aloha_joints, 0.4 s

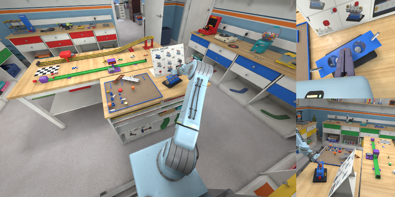R joints 44 58 12 68 -113 -26 -83, 723 -404 128, 78 -3 -63, -4 -100 0, 1. Torso joints 473. Base. Camera 13 157 699, 62 -24 -75, -35 -93 0
[0.764, 1.020, 0.211, 1.189, -1.979, -0.447, -1.456, 0.01, 0.473, 0.000, 0.000, 0.000]

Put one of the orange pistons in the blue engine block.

[0.761, 1.018, 0.218, 1.201, -1.973, -0.432, -1.470, 0.00, 0.473, 0.000, 0.000, 0.000]
